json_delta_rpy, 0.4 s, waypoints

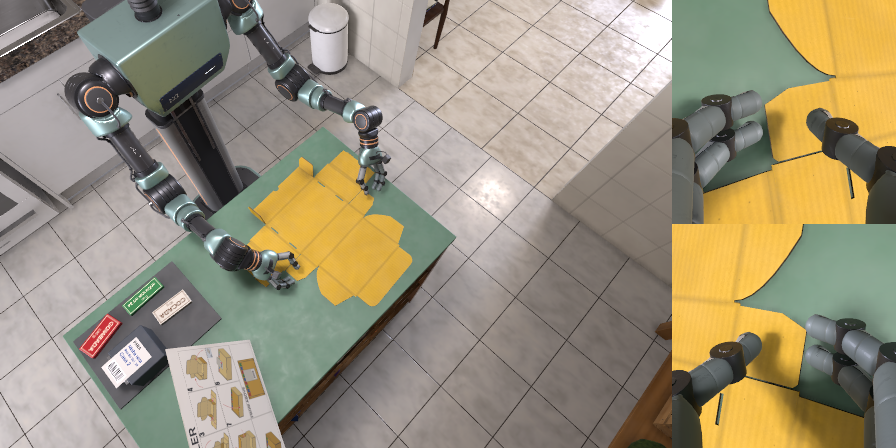R 646 -186 47, 46 40 -79, 20 -92 -35, 29, tips 0 -24 146, 12 22 146, -12 22 147. L 647 207 49, 46 -40 -79, -21 -91 35, 30, tips 0 24 146, 12 -23 146, -12 -22 146. Base. Camera 1003 -370 1251, -27 30 -91, 76 65 -1

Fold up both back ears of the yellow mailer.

{"right": {"position": {"x": 1.1, "y": 6.4, "z": -21.0}, "rotation": {"roll": 0.1, "pitch": 0.0, "yaw": 0.3}, "thumb": {"thumb_x": 0.0, "thumb_y": -0.2, "thumb_z": 0.0}, "index": {"index_x": 0.0, "index_y": 0.1, "index_z": -0.1}, "middle": {"middle_x": 0.0, "middle_y": 0.1, "middle_z": -0.3}}, "left": {"position": {"x": -0.7, "y": -11.5, "z": -21.1}, "rotation": {"roll": 0.0, "pitch": 0.1, "yaw": 0.0}, "index": {"index_x": 0.0, "index_y": 0.4, "index_z": 0.5}, "middle": {"middle_x": 0.0, "middle_y": 0.5, "middle_z": -0.3}}}
